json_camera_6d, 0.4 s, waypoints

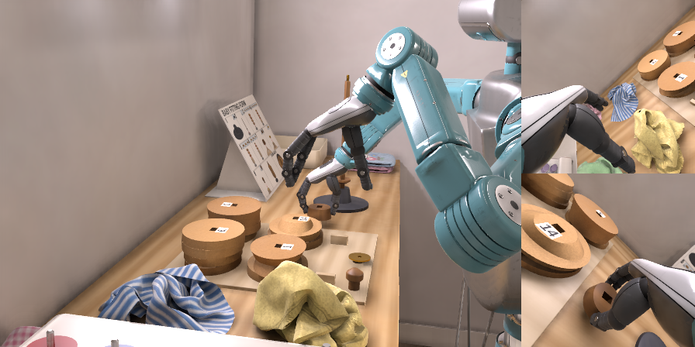R 152 92 1598, -2 97 24, -97 -8 23, 53, tips 15 13 124, 21 81 125, 4 80 125. L 107 10 969, -2 97 24, 98 7 -21, 96, tips 15 12 123, 21 -106 124, 4 -106 125. Base. Camera 1289, 2 -97 -24
{"right": {"position": [0.152, 0.092, 1.598], "rotation": [-0.239, 0.225, -0.945, -0.971, -0.078, 0.227], "gripper": 0.053, "thumb": [0.015, 0.013, 0.124], "index": [0.021, 0.081, 0.125], "middle": [0.004, 0.080, 0.125]}, "left": {"position": [0.107, 0.010, 0.969], "rotation": [0.219, -0.226, 0.949, 0.975, 0.073, -0.208], "gripper": 0.096, "thumb": [0.015, 0.012, 0.123], "index": [0.021, -0.106, 0.124], "middle": [0.004, -0.106, 0.125]}, "base": [0.000, 0.000, 0.000]}

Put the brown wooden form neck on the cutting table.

{"right": {"position": [0.150, 0.113, 1.603], "rotation": [-0.239, 0.239, -0.941, -0.970, -0.088, 0.225], "gripper": 0.039, "thumb": [0.016, 0.032, 0.121], "index": [0.020, 0.069, 0.124], "middle": [0.004, 0.072, 0.124]}, "left": {"position": [0.107, 0.010, 0.969], "rotation": [0.219, -0.227, 0.949, 0.975, 0.073, -0.208], "gripper": 0.096, "thumb": [0.015, 0.012, 0.123], "index": [0.021, -0.106, 0.124], "middle": [0.004, -0.106, 0.125]}, "base": [0.000, -0.001, -0.001]}
